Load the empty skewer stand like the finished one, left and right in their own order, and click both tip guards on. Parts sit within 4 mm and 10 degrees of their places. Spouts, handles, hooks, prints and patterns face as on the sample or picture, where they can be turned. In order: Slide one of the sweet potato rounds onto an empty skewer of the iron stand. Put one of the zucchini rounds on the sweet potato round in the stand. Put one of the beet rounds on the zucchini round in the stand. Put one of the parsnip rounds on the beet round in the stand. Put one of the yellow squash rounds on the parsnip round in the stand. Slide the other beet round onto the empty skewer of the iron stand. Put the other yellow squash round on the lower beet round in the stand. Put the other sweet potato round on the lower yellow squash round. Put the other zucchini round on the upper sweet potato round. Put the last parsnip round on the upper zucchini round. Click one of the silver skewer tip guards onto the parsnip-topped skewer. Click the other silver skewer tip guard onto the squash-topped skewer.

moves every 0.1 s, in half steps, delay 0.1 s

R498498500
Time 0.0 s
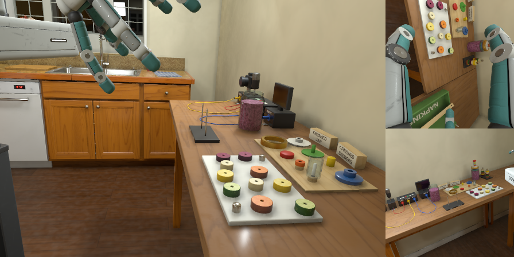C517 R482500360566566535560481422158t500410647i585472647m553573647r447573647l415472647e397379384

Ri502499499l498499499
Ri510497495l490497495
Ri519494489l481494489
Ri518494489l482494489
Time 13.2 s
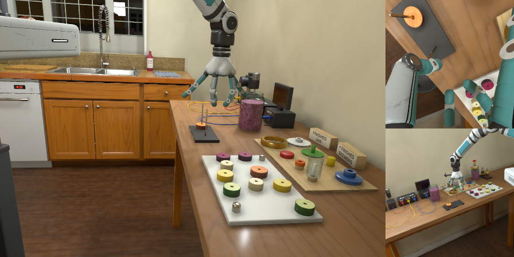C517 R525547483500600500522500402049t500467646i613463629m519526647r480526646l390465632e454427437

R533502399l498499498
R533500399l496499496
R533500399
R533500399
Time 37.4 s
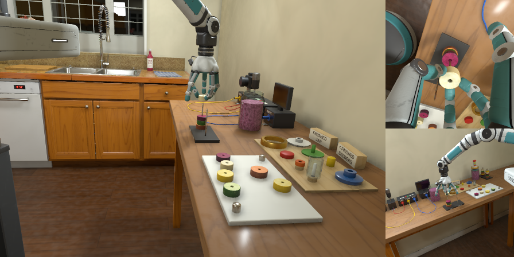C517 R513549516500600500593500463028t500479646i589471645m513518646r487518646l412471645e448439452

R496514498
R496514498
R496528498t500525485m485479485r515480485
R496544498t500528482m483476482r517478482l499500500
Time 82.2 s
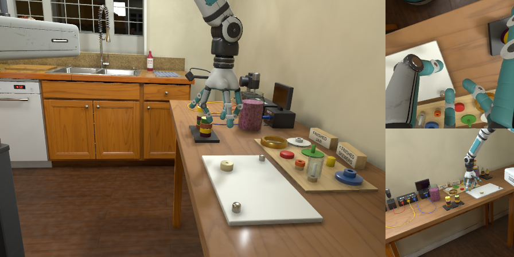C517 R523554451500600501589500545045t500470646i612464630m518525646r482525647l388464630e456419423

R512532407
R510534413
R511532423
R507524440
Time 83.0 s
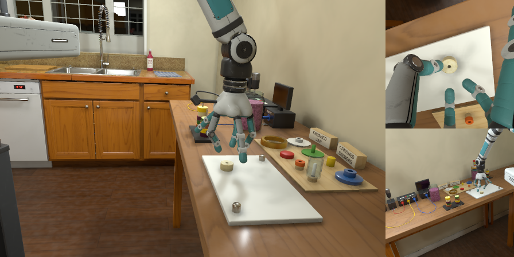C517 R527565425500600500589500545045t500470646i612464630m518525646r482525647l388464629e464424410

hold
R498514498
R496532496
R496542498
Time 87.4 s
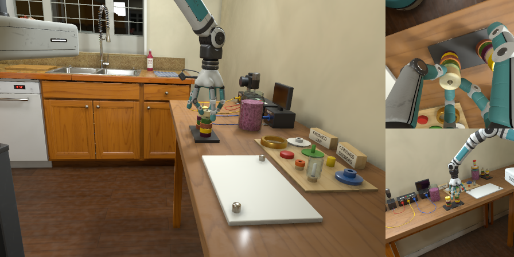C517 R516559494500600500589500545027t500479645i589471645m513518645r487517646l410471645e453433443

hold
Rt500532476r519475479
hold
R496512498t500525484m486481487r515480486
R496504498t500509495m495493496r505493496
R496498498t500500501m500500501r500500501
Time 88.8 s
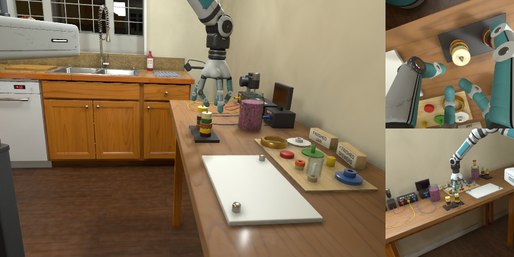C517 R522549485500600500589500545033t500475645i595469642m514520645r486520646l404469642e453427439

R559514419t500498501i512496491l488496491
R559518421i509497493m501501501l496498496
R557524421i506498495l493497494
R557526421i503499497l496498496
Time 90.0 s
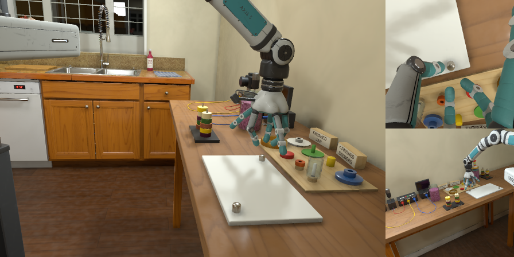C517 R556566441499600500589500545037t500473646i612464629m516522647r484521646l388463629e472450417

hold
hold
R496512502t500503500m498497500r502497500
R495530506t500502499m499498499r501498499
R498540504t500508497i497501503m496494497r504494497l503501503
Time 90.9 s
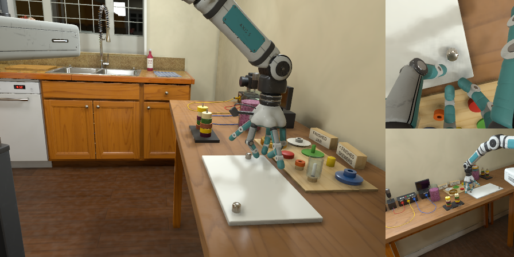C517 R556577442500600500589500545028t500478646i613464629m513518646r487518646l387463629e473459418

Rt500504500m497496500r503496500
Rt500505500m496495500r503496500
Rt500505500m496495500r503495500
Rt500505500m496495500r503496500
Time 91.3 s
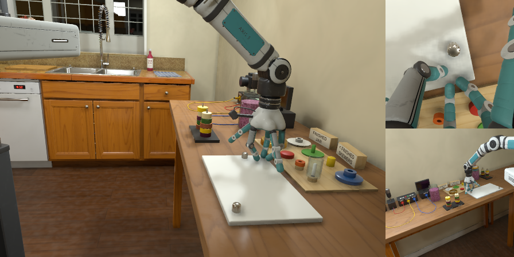C517 R556578442500600500589500545019t500482647i613463629m510514647r490514647l388464630e473460418

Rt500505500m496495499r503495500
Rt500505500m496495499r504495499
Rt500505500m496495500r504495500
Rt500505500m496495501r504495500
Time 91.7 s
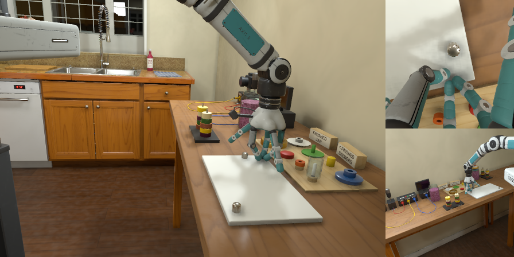C517 R556578442500600500589500545007t500489647i613463629m507509647r493509647l389464630e473460418

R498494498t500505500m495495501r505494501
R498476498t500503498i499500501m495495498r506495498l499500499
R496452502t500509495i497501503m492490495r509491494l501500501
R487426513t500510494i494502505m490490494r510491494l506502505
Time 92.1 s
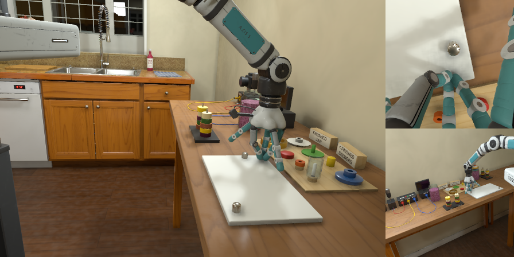C517 R556576442500600500589500545000t500493647i613463629m506505650r493505650l389464631e473459417

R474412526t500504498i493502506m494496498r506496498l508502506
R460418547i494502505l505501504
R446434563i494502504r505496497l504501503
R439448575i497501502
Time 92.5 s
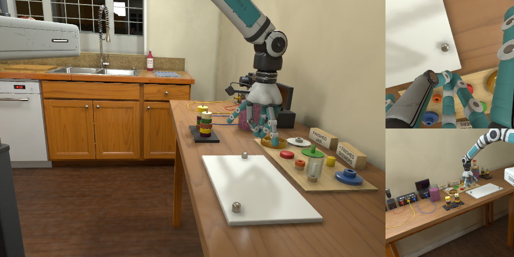C517 R551560448500600500589500545000t500493647i606466635m506504650r494504650l396466636e469442420

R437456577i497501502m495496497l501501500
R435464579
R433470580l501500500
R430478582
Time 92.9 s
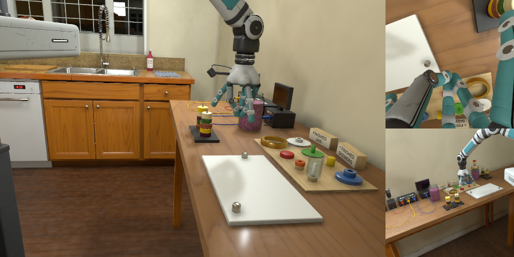C517 R538550466500600500589500545000t500493647i602467638m506504650r493504650l398467638e461430428

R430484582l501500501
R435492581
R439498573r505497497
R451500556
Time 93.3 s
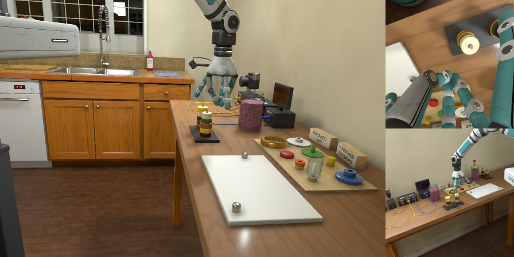C517 R523547484500600500590500545000t500493647i602467638m506504650r493504650l398467638e453426437

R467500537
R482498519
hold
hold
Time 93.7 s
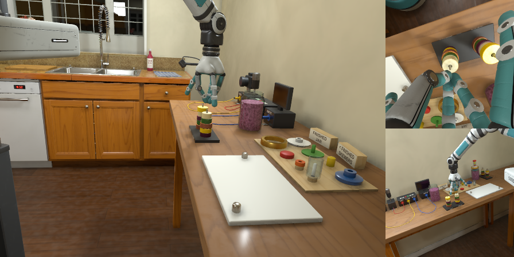C517 R515547494500600500589500545000t500493647i602467638m506504650r493504650l399467638e450426441

hold
R508500479t500502498i501500499m497498498r503498498l499500499
R520502458t500495499i505498496m502504499r499505498l494498496
R534504437t500487500i510497492m505509497r493512498l490497492
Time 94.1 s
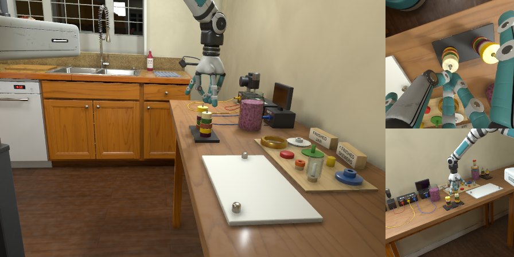C517 R516548492500600500589500545000t500493647i602467638m506504650r493504650l399467638e450426441

R543506424t500485500m509515497r492514497l490497492
R546508416i507498494r493511499l495499496
R546508414m505509500
R546506414r499503500l498499498
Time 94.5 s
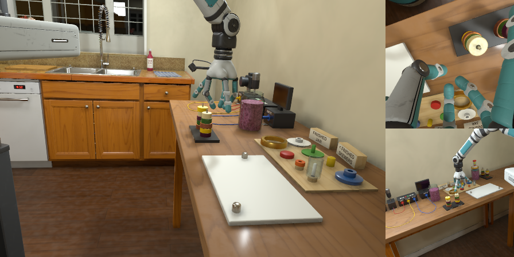C517 R526549477500600500589500545025t500478646i611464631m513515646r487516646l389464631e455426433

R546508416
R543518420
R541532423m499500499r501500500
R534546437
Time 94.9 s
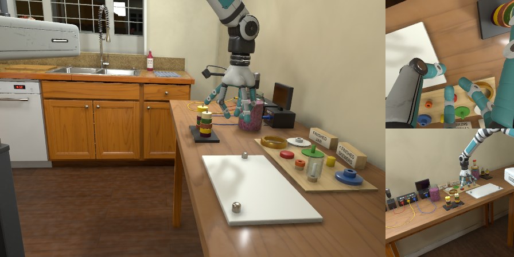C517 R536552458499600500589500545031t500477646i613464629m514519647r486518646l387463629e462428425

R525556450m499500500
R515550467
R508536483
R501516492
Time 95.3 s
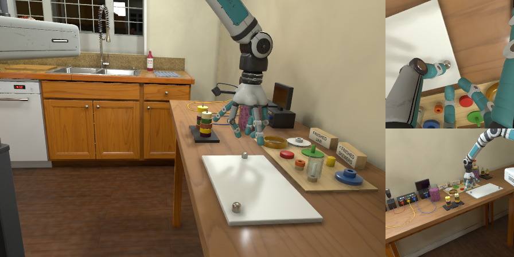C517 R543564447499600500589500545030t500477646i613464629m513519647r486518646l387463629e467437420

hold
R496498498
hold
R498500498
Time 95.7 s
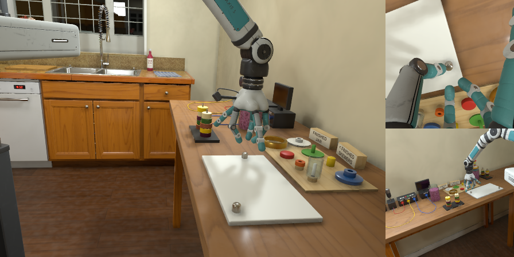C517 R543566446500600500589500545030t500477646i613464629m513519647r486518646l387463629e468439420

R498514498
R496530496
R496540496
R498540498t500501500m499498500
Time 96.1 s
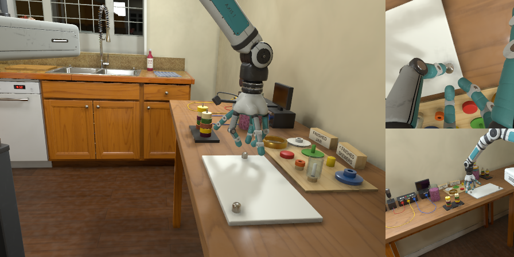C517 R543570446500600500589500545030t500477646i613464629m513519647r486518646l387463629e469442420

R498532498t500505500m497496500r503497500
R498522498m497496500
R498510498t500505500m497495500r503497500
Rt500505500m497495500r502496500
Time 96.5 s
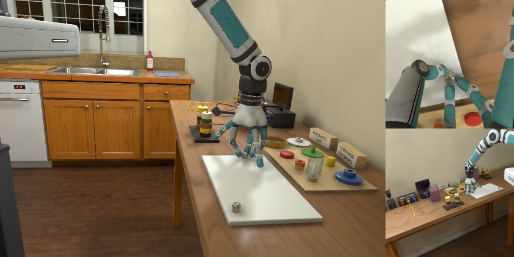C517 R543578446500600500589500545023t500480646i613464629m511516647r488517646l387463629e470448420

Rt500505500m497495500r502496500
Rt500505500m496495499r503496500
Rt500500499m499499499r503496500
Rt500506496i499500501m496495496r503496497l501501501
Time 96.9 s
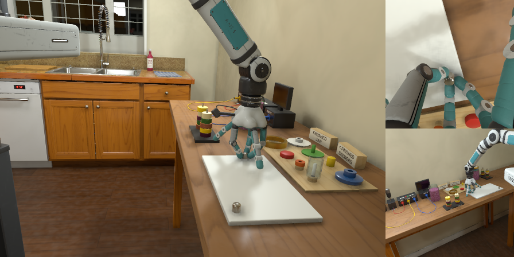C517 R543578445500600500589500545015t500485647i613464629m509512648r490513647l387463629e470448420

R498494500t500513492i495501504m493490493r506492493l504502504
R498478500t500518490i494502505m490487491r509489491l507502506
R496456500i494502505
R491434507i494502505r508488492l506502505
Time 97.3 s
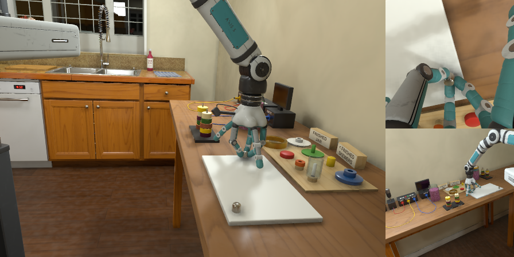C517 R543577446500600500589500545012t500486646i609465632m508511646r491512646l390465632e470447420

R486420519t500515491i494502505l506502505
R477420538i494502504l506502505
R465430555i494502504
R458442569i493502504
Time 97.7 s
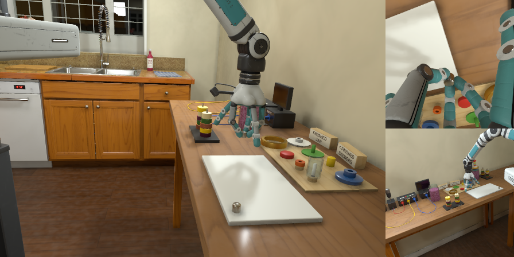C517 R541561450500600500589500545011t500487646i602467638m507511646r491512646l398467638e466434422

R455452572i493502504
R451462576i493502504m492487492
R451468578i494502503
R451476580i495502503
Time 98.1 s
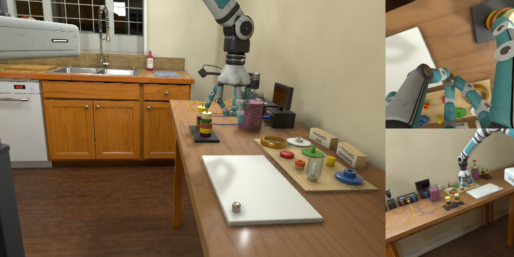C517 R531551467500600500589500545011t500486646i594469642m507511646r491512646l400467640e458426429

R451482580
R451490578
R456496570
R465500553
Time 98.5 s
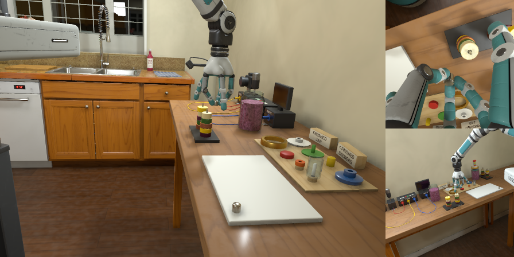C517 R521547485500600500589500545011t500486646i590471645m508510647r491512646l400467640e452425437

R477498534
R486498517
hold
hold
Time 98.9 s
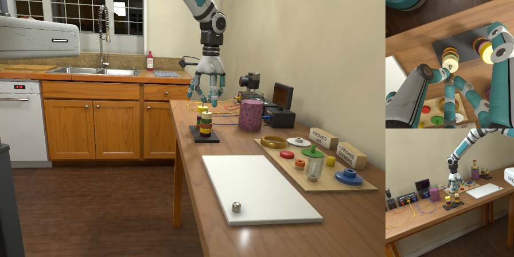C517 R515547494500600500589500545011t500486646i589471645m508510647r491512646l400467640e450426441

hold
R498512498
R500526500
R500524500
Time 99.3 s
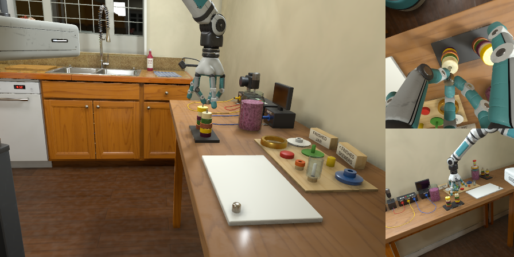C517 R515550494500600500589500545011t500486646i589471645m508510647r491512646l400467640e450426442

R498516498
R496510498
R496508498
R496508498
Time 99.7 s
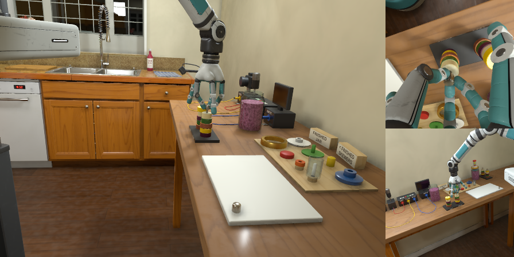C517 R516554494500600500589500545011t500486646i589471645m508510647r491512646l400467640e451429443

R498508498
R498504498
hold
hold
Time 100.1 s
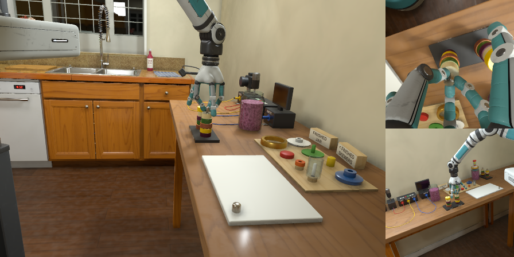C517 R516555494500600500589500545011t500486646i589471645m508510647r491512646l400467640e452431443

Rt500508496m495494496r504494497
Rt500499500m499500500r500499500
Rm500501500r500501500
Rm500501500r499501500
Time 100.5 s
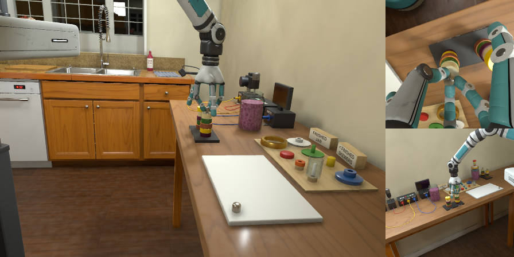C517 R516555494500600500589500545014t500485647i589471645m508511647r491513646l400467640e452431443

Rt500500499m500501499
Rt500499499m501501499r499501499
Rt500495500i502499499m503504500r497504500l499500499
Rt500490500i512496493m507509499r495507500l493498495
Rt500489501i516495490m507510500r493509501l490497492
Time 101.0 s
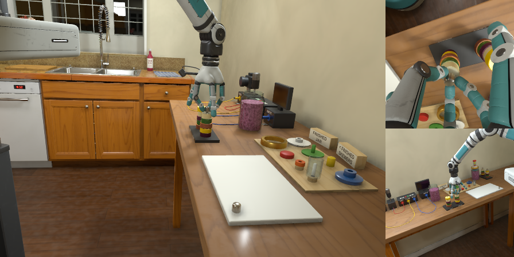C517 R516556494500600500589500545021t500481646i590471645m511514647r489515646l400467640e452431443

Ri516495490
Ri512496491r497503501l493498494
Ri508497493
R496506500t500497500i505498495m502503500r498502500l497499497
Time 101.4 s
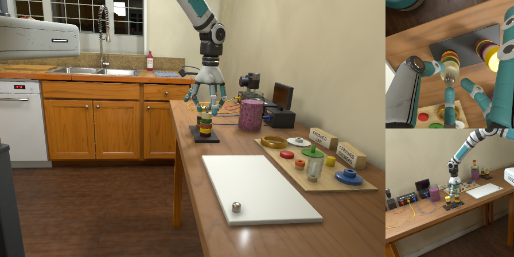C517 R516555494500600500589500545040t500472647i608465633m517523647r483523647l390464631e452431443

R496520500t500494500m503505500r497505500
R498538498t500493500m504506500r496506500
R498552498i501500499l497499497
R498558498
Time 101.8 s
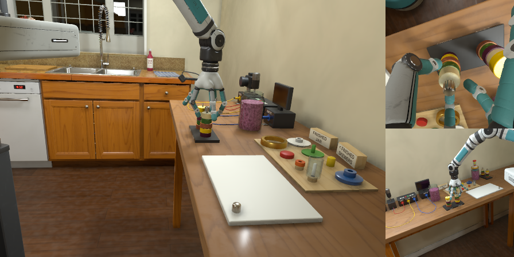C517 R516562494500600500589500545052t500466647i612464629m520527647r480527647l390464632e453434444

R498560500
R496554498
R496542498l498499498
R496532498
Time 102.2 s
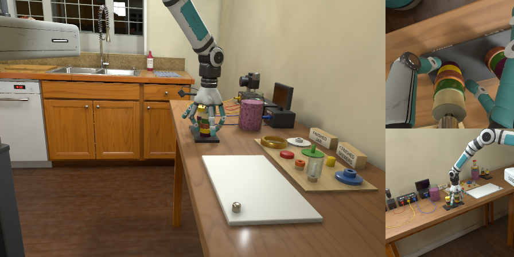C517 R516575494499600500589501545055t500464647i612464629m521529647r479529647l388464630e455444446

R496524498
R496524498l500500499
R496532498
R494534495
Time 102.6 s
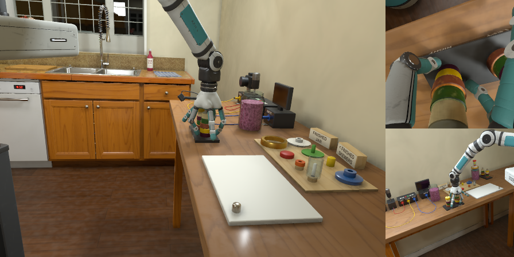C517 R516578494501600501589499545055t500464647i612464629m521529647r479529647l388464630e456447446

R494534495
R494522495l498499498
R495502493l498499498
R494476495
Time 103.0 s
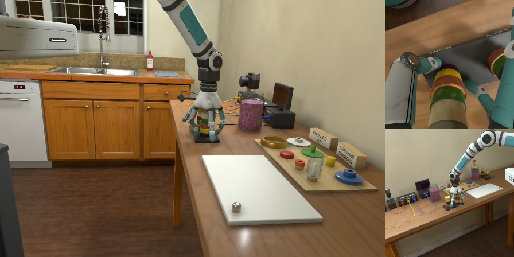C517 R516577494501600501589499545055t500464647i612464629m521529647r479529647l391464633e456447446

R496442496l496499496
R496416496
R494412495
R496426498t500504500m498497500r503497500
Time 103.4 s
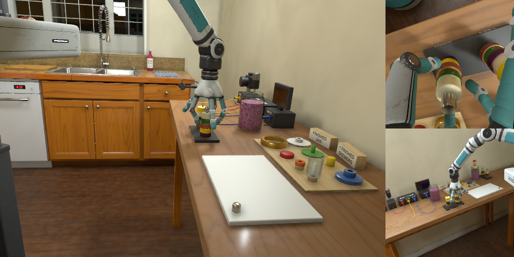C517 R516565494500600500589500545055t500464647i612464629m521529647r479529647l391464633e454438445

R498446500t500505500m497496500r503495500
R498468498t500505500m497496500r503495500
Rt500505500m497496500r503495500
Rt500505500m497496500r503496500
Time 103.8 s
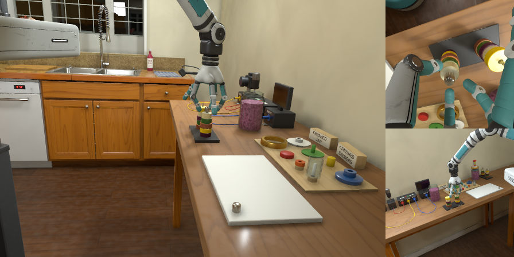C517 R516555494500600500589500545045t500469647i612464629m518525647r482524647l391465633e452430443

Rt500501499m499499499r501499499
Rt500506498i499500501m497496498r504495498l497499498
Rt500503500i501500500m498498500r502497500l496499496
Rt500503501m498497501r502497501l497499497
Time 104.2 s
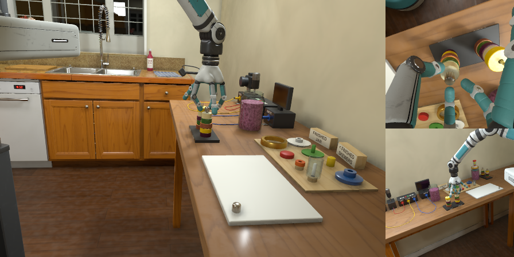C517 R516555494500600500589500545035t500475646i612464629m516522646r485520646l390464632e452430443

Rt500503501r502497501
Rt500504500m498496500r503496500
Rt500505500m497496500r504495500
Rt500505500m497496500r504495500
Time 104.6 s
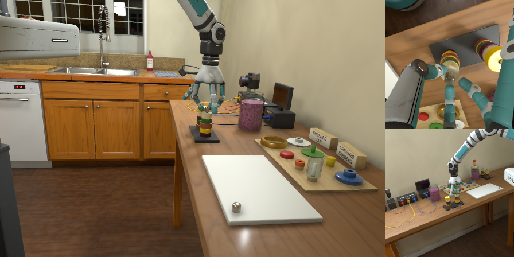C517 R516555494500600500589500545027t500479647i613464629m514519647r488517647l387463629e452430443

Rt500505500m497496500r504495500
Rt500505500m497496500r504495499
Rt500505500m497496500
Rt500500499m497496500r501499499
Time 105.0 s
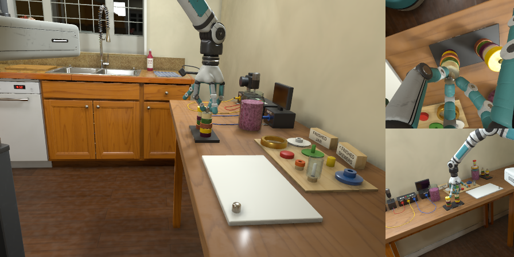C517 R516555494500600500589500545016t500484647i613464629m510514647r491512648l387463629e452430443

Rt500499499m497495500
Rt500504498m499498498r502497498
Rt500508497i498500502m497497497r504494497l503501503
Rt500510496i494502505m497496496r505493496l506502505
Ri494502506l506502505
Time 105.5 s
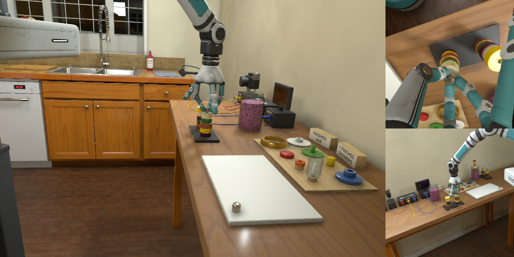C517 R516555494500600500589500545014t500485647i613464629m509512647r491512647l388464630e452430443

R498494500i494502505m496495497r505493496l506502505
Ri494502505l506502505
R498494500i494502505l506502505
Ri494502505r506493495l506502504
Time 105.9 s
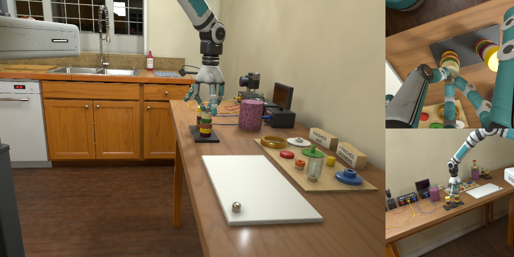C517 R516555494500600500589500545013t500486647i606466635m509512647r491512647l395466636e452430443

Ri494502504l506502504
Rt500509495i497501502m496494496r506492495
Rt500510495m495493496r507491495l505502503
Rt500511494i498500501m495493495
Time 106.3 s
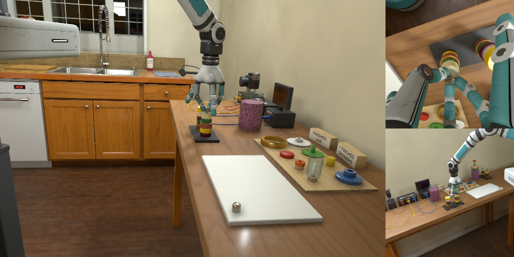C517 R516555494500600500589500545013t500486647i599468641m509512647r491512647l402468641e452430443

Rt500505497i499500501m497496498r504496497l501500501
Rt500500499i501500500m500501500r500500499l497499498
Rt500499500i501500500r500501500l497499498
Rm501501500r500501500
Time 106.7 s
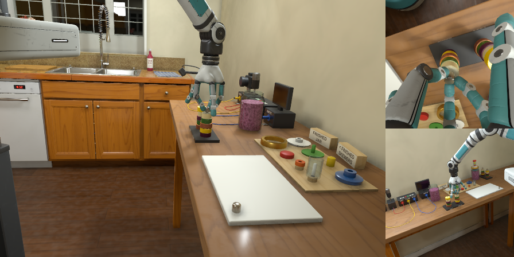C517 R516555494500600500589500545015t500484647i599468641m509513647r490512647l403469642e452430443

Rt500499500m501501500r500501500
Rm501502500
Rt500496499m503504500r498503499
Rm502503500
Rt500498500i505498496l495498497
